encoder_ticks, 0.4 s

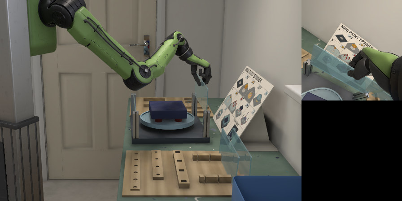R joints 26 35 89 -88 51, 571 -476 222, 9 -8 -99, 53 -84 11, 0, tips 16 38 124, 25 52 126, 6 53 126, -10 43 56. Torso joints 778. Base. Camera -1084 -1140 627, 84 47 -27, 49 -87 1
2346,2441,3064,1050,2623,0,16,38,124,25,52,126,6,53,126,-10,43,56,778,0,0,2048

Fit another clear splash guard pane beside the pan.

2353,2433,3044,1062,2623,0,17,51,119,22,45,123,6,47,123,-10,43,56,778,0,0,2048
